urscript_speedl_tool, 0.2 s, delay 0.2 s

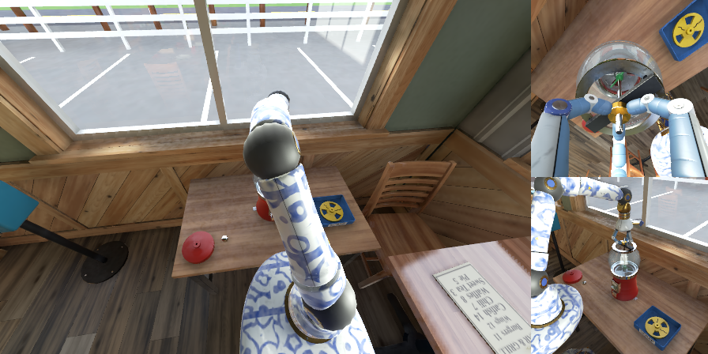R 39 518 548, -1 100 0, 46 0 -89, 24, tips 0 -20 131, 17 10 131, -18 10 131. Base. Head -7 49. Camera 884, 0 75 66, 100 0 0

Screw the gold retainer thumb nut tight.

speedl(in_tool([0.001, -0.001, -0.004, 0.00, 0.00, -0.48]), a=5)
rq_move(207)
set_thumb([0.000, -0.005, 0.002])
set_index([0.014, 0.007, 0.003])
set_middle([-0.011, 0.000, 0.001])
set_base([0.000, 0.000, 0.00])
set_head([0.00, 0.00])
